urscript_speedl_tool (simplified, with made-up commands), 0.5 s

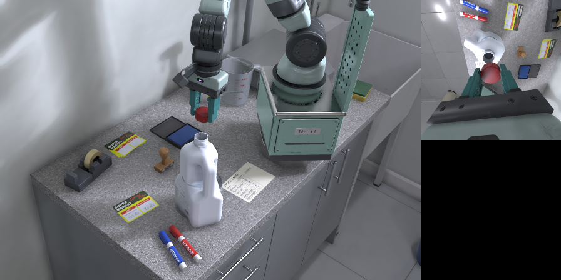R 25 746 1028, 0 100 0, -85 0 53, 41. Camera 1069, 3 63 78, 100 -6 0

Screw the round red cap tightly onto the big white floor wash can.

speedl(in_tool([0.002, -0.005, 0.008, -0.01, 0.00, -0.05]), a=5)
rq_move(171)
